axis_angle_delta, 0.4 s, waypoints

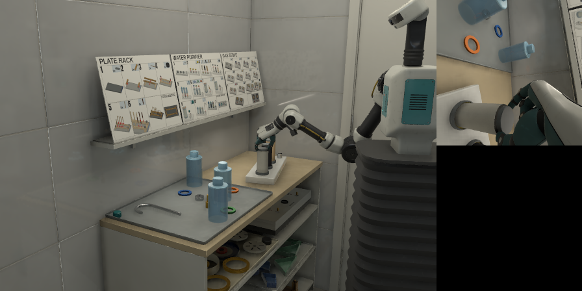R 539 -356 167, 20 -47 -86, 91 42 -2, 27, tips 15 18 124, 14 75 125, 6 45 63, -10 43 56, -22 42 51. Base. Camera 376 1602 654, 19 -95 -24, -98 -19 0

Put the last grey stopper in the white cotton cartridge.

position: 0.0 0.0 0.0; gripper: 3.2; thumb: 0.0 -0.5 0.0; index: 0.0 0.5 0.0; middle: 0.0 0.0 0.0; ring: 0.0 0.0 0.0; little: 0.0 0.0 0.0
base: 0.0 0.0 0.0
